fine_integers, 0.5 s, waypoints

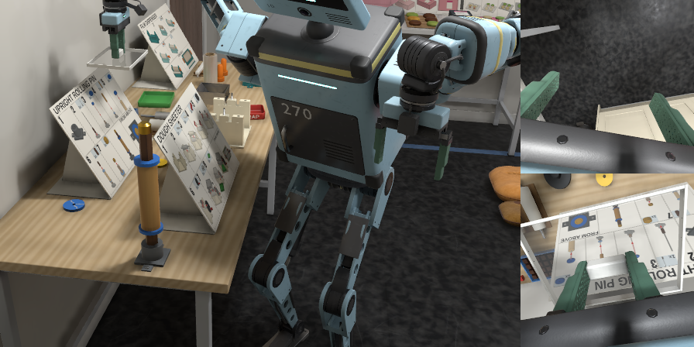R 222 -602 353, 0 -1 -100, 90 43 0, 43. L 462 388 363, 0 0 -100, 0 100 0, 110. Base. Camera 1530 722 887, -76 -47 -45, -54 84 3
22151,-60203,35349,16665,26514,-135,4327,46216,38805,36333,19,-31413,3,11000,0,0,0

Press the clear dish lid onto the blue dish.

22129,-60182,35381,16661,26510,-131,3356,46217,38834,36356,20,-31421,7,11000,-11135,-5097,-23
